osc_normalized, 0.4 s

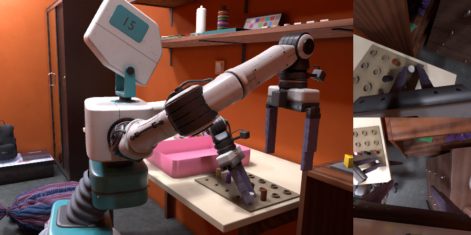R 389 -470 246, 0 0 -100, 0 -100 0, 128. L 442 -238 34, 36 -36 -86, -71 -71 0, 35. Base. Camera -87 -1075 463, 30 94 -17, 95 -30 2

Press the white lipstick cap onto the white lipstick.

[0.000, 0.000, 0.000, 0.000, 0.000, 0.000, -1.00, -0.001, 0.003, 0.006, 0.000, 0.000, 0.000, 1.00, 0.000, 0.000, 0.000]
